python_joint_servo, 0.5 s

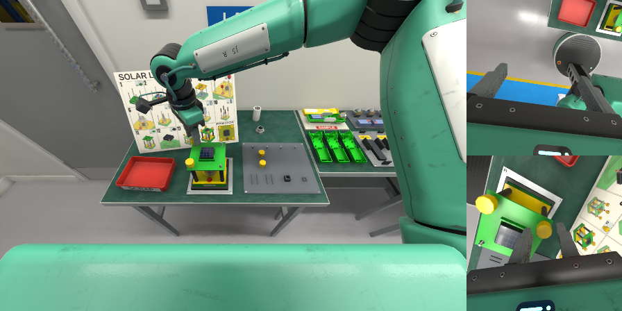R joints 120 -1 -110 93 -59 71 136, 477 129 161, 0 0 -100, 79 61 0, 38. L joints 20 144 7 88 146 -115 5, 307 467 565, 0 0 -100, 0 -100 0, 110. Torso joints 529. Base. Head 0 52. Camera 129 3 513, 62 0 -79, 0 -100 0
right.servo_j([2.096, -0.024, -1.917, 1.627, -1.034, 1.232, 2.372])
right.gripper.move(0.038)
left.servo_j([0.352, 2.516, 0.121, 1.543, 2.548, -2.013, 0.090])
left.gripper.move(0.110)
torso.move(0.529)
base.move(0.000, 0.000, 0.000)
head.move(0.001, 0.906)

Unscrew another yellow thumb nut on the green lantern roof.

right.servo_j([2.085, -0.029, -1.930, 1.635, -1.051, 1.211, 2.379])
left.servo_j([0.353, 2.514, 0.119, 1.544, 2.547, -2.014, 0.089])
base.move(0.000, 0.000, 0.001)
